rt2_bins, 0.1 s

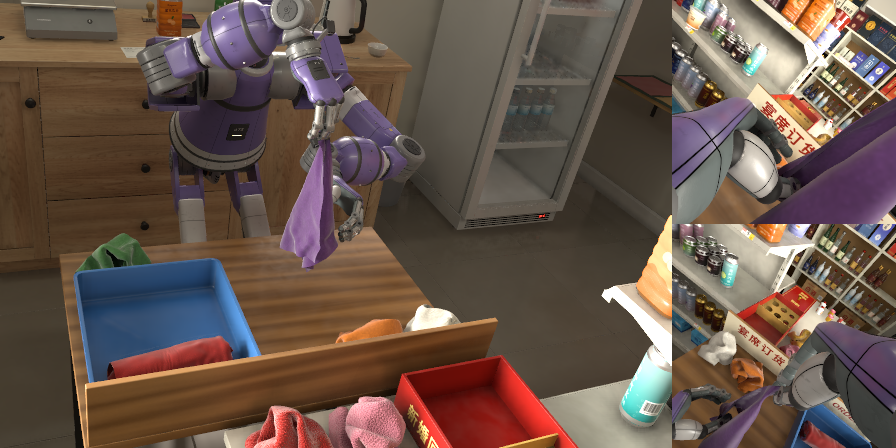R 599 -14 393, -2 9 -100, 98 20 0, 0, tips 13 41 125, 20 52 126, 4 50 126, -13 47 121. L 612 37 185, 72 -62 -31, -65 -76 0, 26, tips 15 -26 124, 21 -67 126, 4 -67 125, -13 -68 122. Base. Camera 1686 -533 927, -75 40 -52, 38 91 16

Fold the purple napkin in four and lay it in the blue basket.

0 128 128 128 128 128 128 255 128 128 128 128 128 128 128 128 128 128 128 128 126 129 124 128 128 128 186 128 128 128 128 128 128 128 128 128 128 128 128 128 128 128
